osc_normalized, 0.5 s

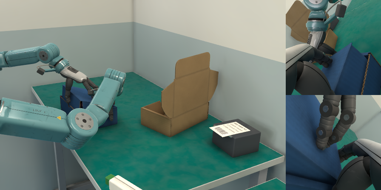R 684 -90 850, 11 14 -98, 62 77 18, 96, tips 15 -12 123, 21 105 124, 4 106 126. L 592 -22 903, 7 -13 -99, -54 83 -15, 96, tips 17 10 123, 20 -107 124, 4 -106 125. Base. Camera -91 -1049 1374, 66 66 -35, 71 -71 0

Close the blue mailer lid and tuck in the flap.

[0.000, 0.000, 0.000, 0.000, 0.000, 0.000, -1.00, 0.006, -0.004, 0.000, -0.005, -0.044, 0.011, 0.000, 0.000, 0.000, -0.046, 0.006, -0.072, 0.442, -0.079, 0.098, -0.98, -0.003, 0.004, 0.001, 0.011, 0.008, -0.001, 0.000, 0.000, 0.000, 0.000, 0.000, 0.000]
